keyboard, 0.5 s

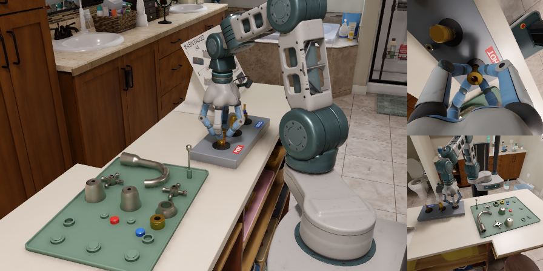R 51 508 1096, 0 100 0, -23 0 -97, 26, tips 0 -23 156, 23 0 156, 0 22 155, -23 0 156. Base. Camera 589, 0 43 90, 100 1 0

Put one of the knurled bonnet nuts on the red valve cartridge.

> d2 s3 x15
